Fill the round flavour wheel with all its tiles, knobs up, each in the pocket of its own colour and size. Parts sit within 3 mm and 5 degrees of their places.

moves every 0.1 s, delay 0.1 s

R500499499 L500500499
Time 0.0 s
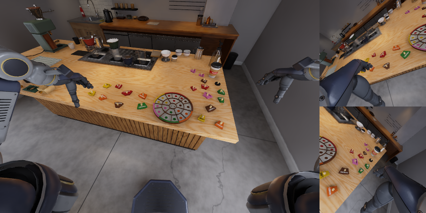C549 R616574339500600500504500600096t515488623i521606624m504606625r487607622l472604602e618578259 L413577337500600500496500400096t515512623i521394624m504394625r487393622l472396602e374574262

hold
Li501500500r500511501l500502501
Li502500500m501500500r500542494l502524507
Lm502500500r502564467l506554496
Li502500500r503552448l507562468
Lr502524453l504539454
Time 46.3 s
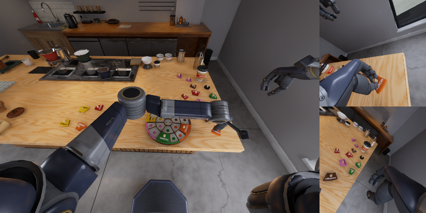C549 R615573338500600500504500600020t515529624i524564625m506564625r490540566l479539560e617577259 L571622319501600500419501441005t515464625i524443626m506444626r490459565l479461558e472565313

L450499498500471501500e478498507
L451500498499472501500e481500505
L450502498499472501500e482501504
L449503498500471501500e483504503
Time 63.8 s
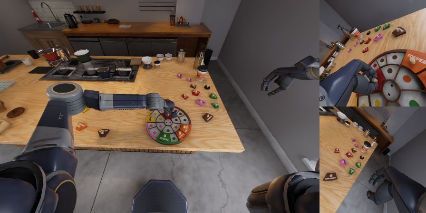C549 R616573338500600500504500600020t515529624i524564625m506564625r490540566l479539560e618577259 L510632351501600504437503423006t515464624i523442625m506443625r490459565l479461558e418561314

Le500500500
hold
hold
hold
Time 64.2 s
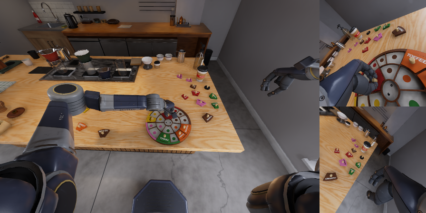C549 R616574338500600500504500600020t515529624i524564625m506564625r490540566l479539560e618577259 L510633351501600504437503423006t515464624i523442625m506443625r490459565l479461558e418562314

Lt500499500m500501500
hold
Lt500501500i500499500m500499500
Lt500502500i500497500m500497500
Lt500504500i500496500m500496500
Li500497500
Li500499500
Lt500503500
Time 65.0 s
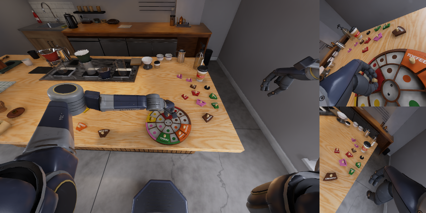C549 R616574338500600500504500600020t515529624i524564625m506564625r490540566l479539560e618577259 L510633351501600504437503423012t515466624i523438625m506439626r490459565l479461558e418562314

hold
hold
Lt500502501
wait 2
L499496498t500506500i500497500m500496500
L499491498t500507500r500500501l500500501
L499483499t500503500
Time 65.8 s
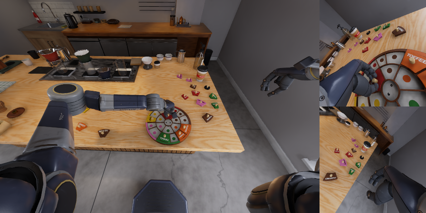C549 R616574338500600500504500600020t515529624i524564625m506564625r490540566l479539560e618577259 L510633351500600504437503423016t515469625i523438625m506438626r490459565l479461558e418561314

L498478499e497484500
L491481497500499500500t500498500
L482488494500497500500
L468494489500494500500
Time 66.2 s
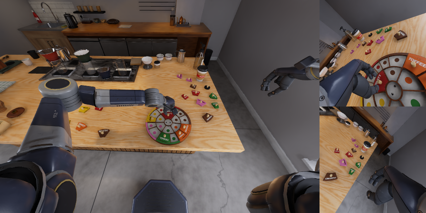C549 R616573338500600500504500600020t515529624i524564625m506564625r490540566l479539560e618577259 L509624350500600504437503422022t515472625i523435625m506435626r490459566l479461559e415556314

L455498485500490500500e465498482
L449499484500486500500e463498478
L448499484499482500500e466500477
L449500483499478500500e470502477
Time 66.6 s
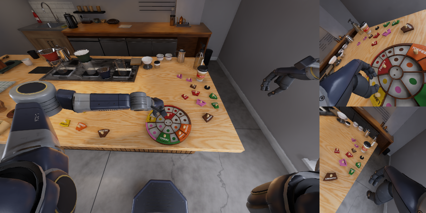C549 R616573338500600500504500600020t515529624i524564625m506564625r490540566l479539560e618577259 L491623345500600504450504414021t515471624i523435625m506435626r490459566l479461559e401555306

L450501483499475500500e473501477
L450501484499472500500e477504477
L449500484499470500500e480503478
L449500484499469500500e483503479
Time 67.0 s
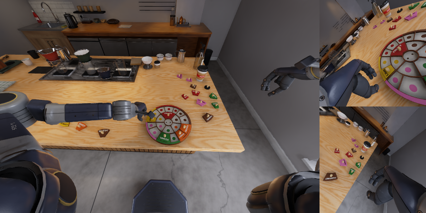C549 R616573338500600500504500600020t515529624i524564625m506564625r490540566l479539560e618577259 L469623338500600503485503401021t515471624i523435625m506435626r490459566l479461559e388556295

L449500484499470500500e483503477
L449500484499472500500e483502474
L448501484499473500500e483500471
L449502484499476500500e482498467
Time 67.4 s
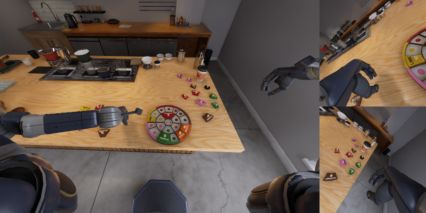C549 R616573338500600500504500600020t515529624i524564625m506564625r490540566l479539560e618577259 L446623332500600502530502405021t515471624i523435625m506435626r490459566l479461559e380557283

L449504484499480500500e484500462
L450506484499484500500e484497457
L454508484499488500500e488495458
L467507489500493500500
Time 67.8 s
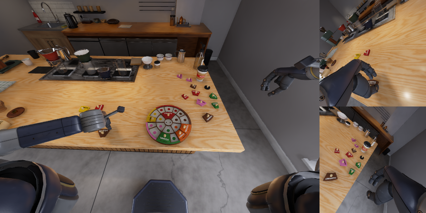C549 R616573338500600500504500600020t515529624i524564625m506564625r490540566l479539560e618577259 L424625325500600500559500419021t515471624i523435625m506435626r490459566l479461559e372556265

L481505494500496500500
L492502497
hold
hold
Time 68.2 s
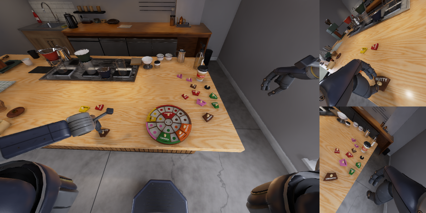C549 R616573339500600500504500600020t515529624i524564625m506564625r490540566l479539560e618577259 L414627322500600500565500424021t515471624i523435625m506435626r490459566l479461559e370555256

hold
hold
hold
hold
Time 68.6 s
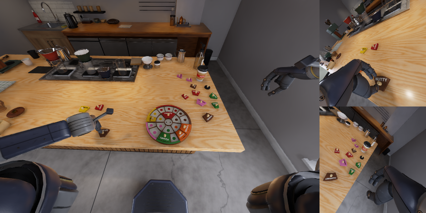C549 R616573338500600500504500600020t515529624i524564625m506564625r490540566l479539560e618577259 L414627322500600500565500424021t515471624i523435625m506435626r490459566l479461559e370555256

hold
hold
L500500499
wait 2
L500502499
L501505498
L501508498
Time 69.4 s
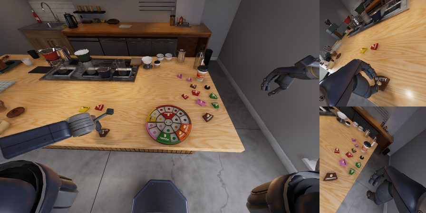C549 R616573338500600500504500600020t515529624i524564625m506564625r490540566l479539560e618577259 L414628322500600500565500424021t515471624i523435625m506435626r490459566l479461559e370556256

L500510498
L500511499
L500510499
L499507499
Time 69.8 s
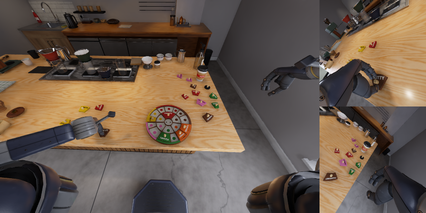C549 R616573338500600500504500600020t515529624i524564625m506564625r490540566l479539560e618577259 L414632322500600500565500424021t515471624i523435625m506435626r490459566l479461559e370559256

L499505499
Le501499503
L500500499
hold
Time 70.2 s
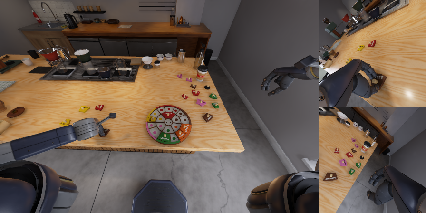C549 R616573338500600500504500600020t515529624i524564625m506564625r490540566l479539560e618577259 L414634322500600500565500424021t515471624i523435625m506435626r490459566l479461559e370560257

hold
Lt500496500i500504500m500505500
Lt500495500i500505500m500506500
Lt500495500i500505500m500506500
Lt500495500i500505500m500506500
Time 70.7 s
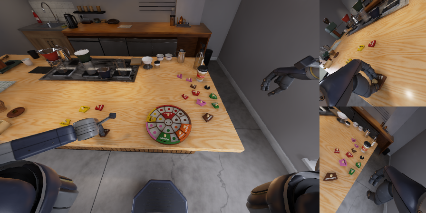C549 R616573338500600500504500600020t515529624i524564625m506564625r490540566l479539560e618577259 L414634322500600500565500424015t515468624i523438625m506439626r490459566l479461559e370560257

Lt500495500i500505500m500506500
Lt500495500i500505500m500506500
Lt500501500i500506500m500501499
Lt500498499i500501499m500502498
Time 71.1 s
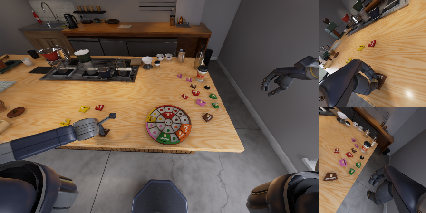C549 R616573338500600500504500600020t515529624i524564625m506564625r490540566l479539560e618577259 L414634322500600500565500424006t515465625i524443626m506444627r490459566l479461559e370560257

Li500500499r500500499l500500499
L500497499
L500493499
L500486499
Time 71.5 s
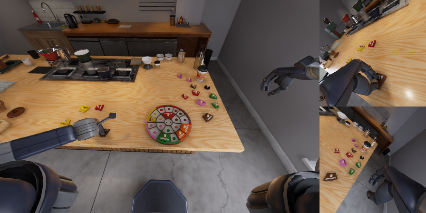C549 R616573338500600500504500600020t515529624i524564625m506564625r490540566l479539560e618577259 L414634322500600500565500424006t515465625i524444625m506444625r490459565l479461559e370560257

L500481499
L499479499
Re500499501 L499480499e500486499
L500485499e500489500
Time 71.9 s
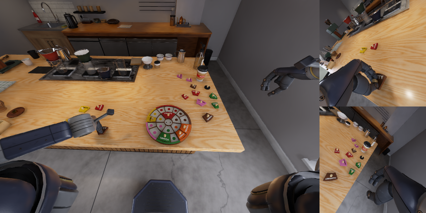C549 R616573338500600500504500600020t515529624i524564625m506564625r490540566l479539560e618577259 L414626322500600500565500424006t515465625i524444625m506444625r490460565l479461558e370556256

L500491499e501494501
hold
hold
hold
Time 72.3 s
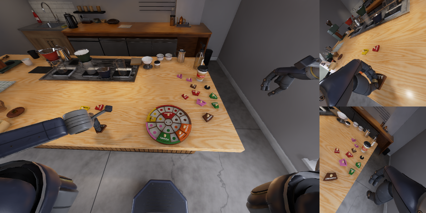C549 R616573338500600500504500600020t515529624i524564625m506564625r490540566l479539560e618577259 L414622322500600500565500424006t515465625i524444625m506444625r490460565l479461558e370552255

L507498501500501500500
L517497503500503500500
L533498506500506500500
L547500509500510500500e514508550
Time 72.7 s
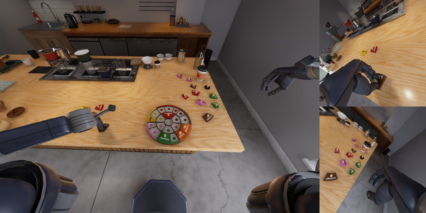C549 R616573339500600500504500600020t515529624i524564625m506564625r490540566l479539560e618577259 L420621323500600500562500422006t515465625i524444625m506444625r490460565l479461558e370553259

L555500511500514500500e520506555
L557500511500518500500e525505552
L557500511501522500500e527506545
L557499511501525500500e527505539
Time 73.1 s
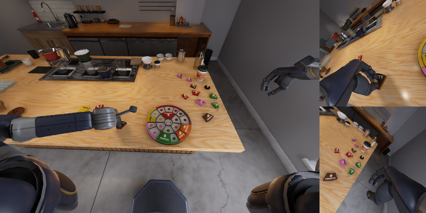C549 R616573338500600500504500600020t515529624i524564625m506564625r490540566l479539560e618577259 L444622328500600500542500409006t515465625i524444625m506444625r490460565l479461558e379556281

L557499510500527499500e525501533
L556499511500528499500e526499529
L556499512500529499500e526499526
L557500511500529499500e529499525
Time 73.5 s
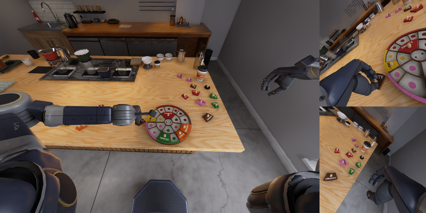C549 R616573338500600500504500600020t515529624i524564625m506564625r490540566l479539560e618577259 L470621333500600500501500400006t515465625i524444625m506444625r490460565l479461558e391557297

L557499511501528499500e531498524
L556499512501526499500e533501522
L556500512500523499500e535503521
L555502512500520499500e540503520
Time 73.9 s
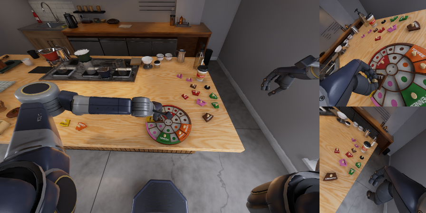C549 R616573338500600500504500600020t515529624i524564625m506564625r490540566l479539560e618577259 L496622338500600500460500408006t515465625i524444625m506444625r490460565l479461558e405557308

L552504511501515499500e540505517
L546504510501511499500e537506513
L532504507500507499500e527506508
L517503504500504499500e515505504
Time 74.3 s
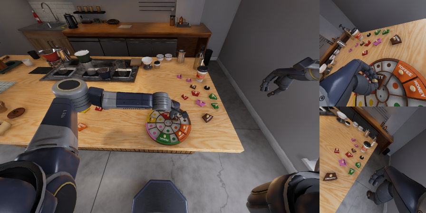C549 R616574338500600500504500600020t515529624i524564625m506564625r490540566l479539560e618578258 L518625342500600500441500419006t515465625i524444625m506444625r490460565l479461558e423559316

L506501501e508500502
Le501500500
hold
hold
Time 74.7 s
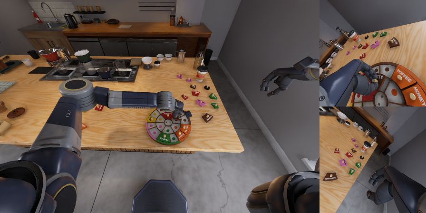C549 R616574338500600500504500600020t515529624i524564625m506564625r490540566l479539560e618578258 L521625343500600500439500420006t515465625i524444625m506444625r490460565l479461558e427560317

hold
hold
hold
hold
L498499499
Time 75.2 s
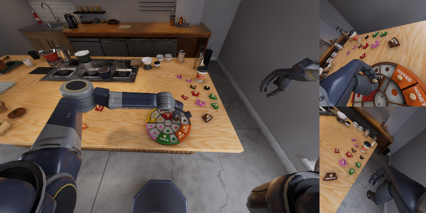C549 R616575338500600500504500600020t515529624i524564625m506564625r490540566l479539560e618578258 L521626343501600500440500420006t515465625i524444625m506444625r490460565l479461558e427560317

hold
L498499499
L498499499
L498499499
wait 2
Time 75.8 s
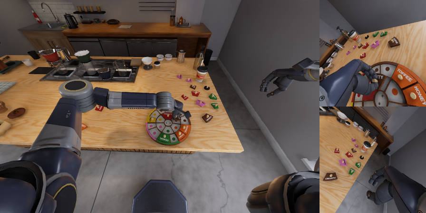C549 R616575338500600500504500600020t515529624i524564625m506564625r490540566l479539560e618578258 L521626344501600500440500420006t515465625i524444625m506444625r490460565l479461558e426560317

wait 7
L500499499
hold
hold
hold
L499501498
L499503498
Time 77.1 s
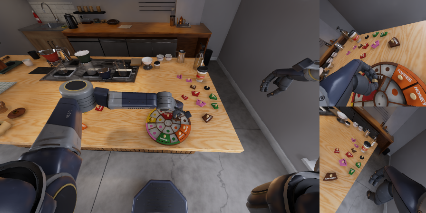C549 R616575338500600500504500600020t515529624i524564625m506564625r490540566l479539560e618578258 L521626344500600500440500420006t515465625i524444625m506444625r490460565l479461558e427560317

L499507498
L499509499
L499509499
L499509499
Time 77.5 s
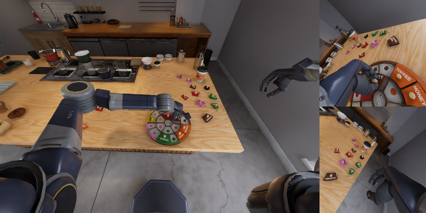C549 R616575338500600500504500600020t515529624i524564625m506564625r490540566l479539560e618578258 L521629343500600500440500420006t515465625i524444625m506444625r490460565l479461558e427562317

L499508499
L499506499
L499505499
L499504499
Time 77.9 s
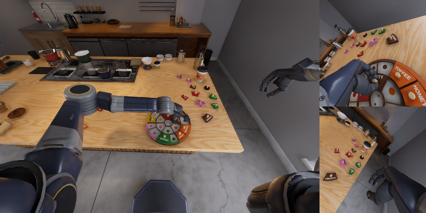C549 R616575338500600500504500600020t515529624i524564625m506564625r490540566l479539560e618578258 L521632343501600500440500420006t515465625i524444625m506444625r490460565l479461558e427565317

L499503499
L499503499
hold
hold
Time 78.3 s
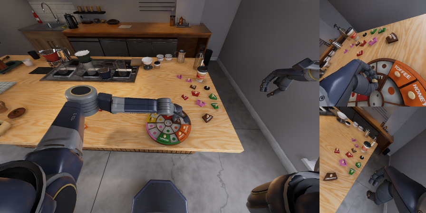C549 R616575338500600500504500600020t515529624i524564625m506564625r490540566l479539560e618578258 L521634343501600500440500420006t515466625i524444625m506445625r490460565l479461558e427566317

hold
Lt500498500m500501500
Lt500501500m500501500
Lt500502500i500498500m500498500
Lt500503500i500497500m500497500
Lt500504500i500496500m500496500
Lm500497500
Lt500503500i500498500
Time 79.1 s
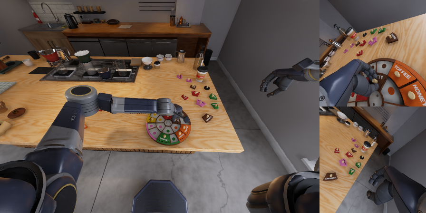C549 R616575338500600500504500600020t515529624i524564625m506564625r490540566l479539560e618578258 L521634343500600500440500420013t515469625i524441625m507441625r490460565l479461558e427566316

hold
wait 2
L499495499t500504500i500496500m500495500e501495501
L499490499r500500501l500500501e503490502
L500483498t500501500e500490501
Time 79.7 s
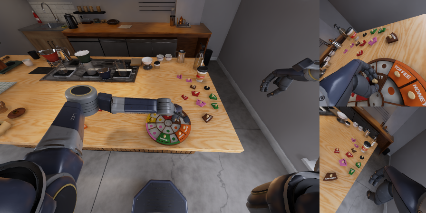C549 R616575338500600500504500600020t515529624i524564625m506564625r490540566l479539560e618578258 L521633343500600500440500420017t515471625i524439625m507439625r490460565l479461558e427565317

L498479498t500498500e497489500
L491482500
L482488502
L465494504
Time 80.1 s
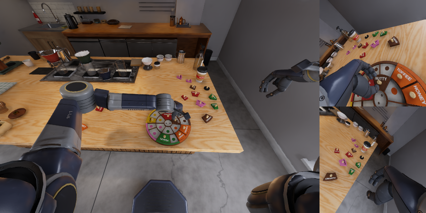C549 R616576338500600500504500600020t515529624i524564625m506564625r490540566l479539560e617579258 L520627343501600500440500420021t515472625i524435625m507435625r490460566l478461559e425561317

L451498506e459495485
L444500507500499500500e455493480
L442499507e454493475
L442499507500499500500e458494472
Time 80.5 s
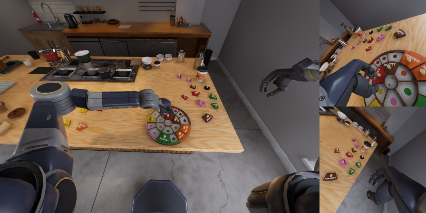C549 R616574338500600500504500600020t515529624i524564625m506564625r490540566l479539560e618578258 L501624346500600500440500420021t515471625i524435625m507435625r490460566l478461559e408558310

L443500507500498501500e462493471
L443500507500498500500e465493469
Re500500501 L443500507500498500500e468493467
Re500500501 L442500508500497500500e473493468
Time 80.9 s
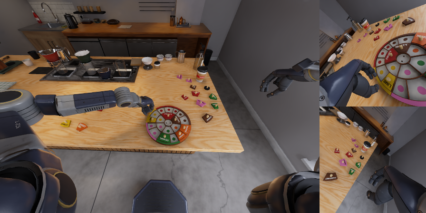C549 R616575338500600500504500600020t515529624i524564625m506564625r490540566l479539560e618578258 L476625350500600500442501419021t515471625i524435625m507435625r490460566l478461559e390555296

L442500508e477494468
L443499507500498500500
L442499507500497501500
L443499507500497501500
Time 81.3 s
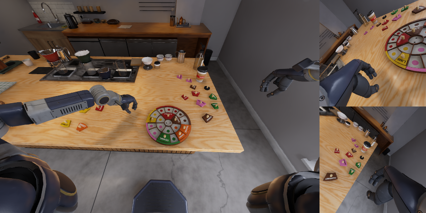C549 R616575338500600500504500600020t515529624i524564625m506564625r490540566l479539560e618578258 L450625354501600500445501416021t515471625i524435625m507435625r490460566l478461559e379553281

L443500507500498500500e489509476
L443500507500498500500e492512479
L443499508500498500500e494513482
L443500507500498500500e496512486
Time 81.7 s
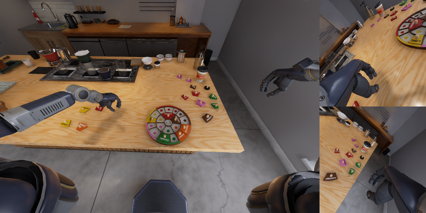C549 R616575338500600500504500600020t515529624i524564625m506564625r490540566l479539560e618578258 L425624358501600500449501414021t515471625i524435625m507435625r490460566l478461559e373557269

L443500507500498501500e498512491
L443500507500498501500e500513497
L443500508e502512502
L443501507500499501500e503510507
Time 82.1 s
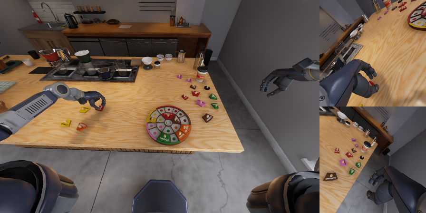C549 R616574338500600500504500600020t515529624i524564625m506564625r490540566l479539560e618578258 L399624362501600500452500412021t515471625i524435625m507435625r490460566l478461559e372562264

L444503507500499501500e505509512
L447506507e507509517
L452508506500499500500e509507522
L466507504e509505518
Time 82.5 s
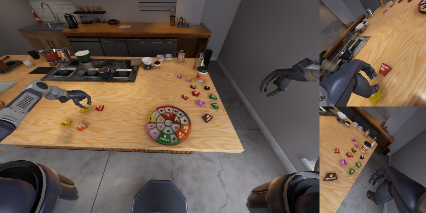C549 R616574338500600500504500600020t515529624i524564625m506564625r490540566l479539560e618578258 L374626366500600500453500412021t515471625i524435625m507435625r490460566l478461559e374567269

L480504502e507502512
L491502500
hold
hold
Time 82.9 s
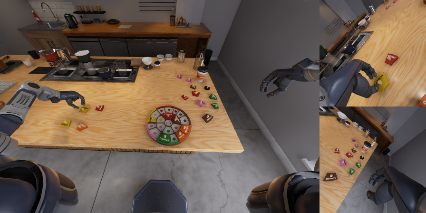C549 R616575338500600500504500600020t515529624i524564625m506564625r490540566l479539560e618578258 L364629367501600500453500412021t515471625i524435625m507435625r490460566l478461559e377568275

hold
hold
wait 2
L501498499
hold
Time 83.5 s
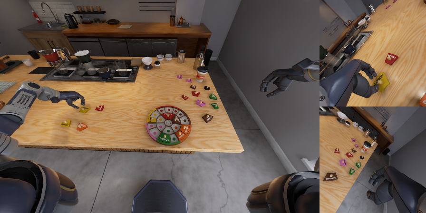C549 R616575338500600500504500600020t515529624i524564625m506564625r490540566l479539560e618578258 L364629367500600500453500411021t515471625i524435625m507435625r490460566l478461559e377568275

hold
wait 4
L502502498
L503504498
L502508497
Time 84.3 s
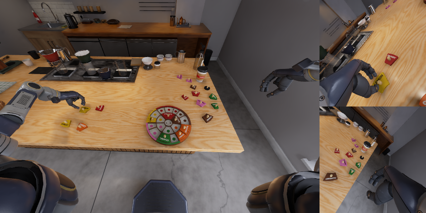C549 R616575338500600500504500600020t515529624i524564625m506564625r490540566l479539560e618578258 L365629367500600500453500412021t515471625i524435625m507435625r490460566l478461559e377569274

L502511497
L501511498
L500509499
L500507499
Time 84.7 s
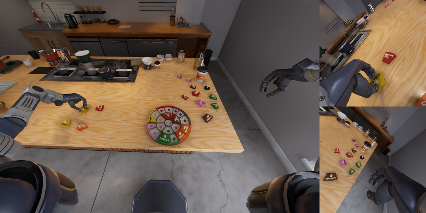C549 R616575338500600500504500600020t515529624i524564625m506564625r490540566l479539560e618578258 L365634367500600500454500411021t515471625i524435625m507435625r490460566l478461559e377571274

L501504499
hold
L500500499
hold
hold
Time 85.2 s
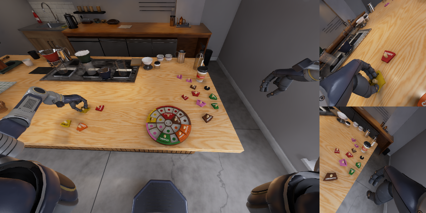C549 R616575338500600500504500600020t515529624i524564625m506564625r490540566l479539560e618578258 L365636367500600500454500411021t515471625i524435625m507435625r490460566l478461559e378572275

Lt500494500i500504500m500504500
Lm500505500
Lt500494500i500505500m500505500
Lt500494500i500505500m500505500
Lt500494500i500505500m500505500
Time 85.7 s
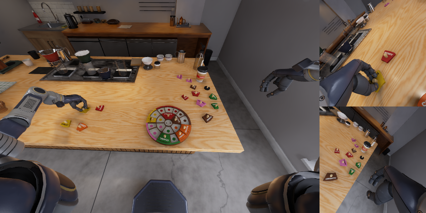C549 R616575338500600500504500600020t515529624i524564625m506564625r490540566l479539560e618578258 L365636367500600500453500411011t515466625i524439625m507440625r490460566l478461559e378573275

Lt500494500i500505500m500505500
Lt500497499i499501500m500501500
Lm500500499r500500499
L501499499l501500499
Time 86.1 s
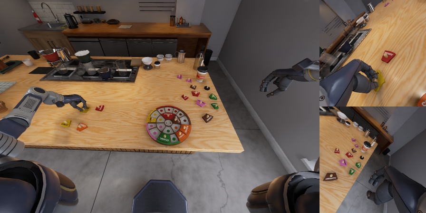C549 R616575338500600500504500600020t515529624i524564625m506564625r490540566l479539560e618578258 L365636367500600500454500411005t515463626i524443626m507443626r490460566l478461559e378572275

L501496499
L500493499
L500486498
L500481498
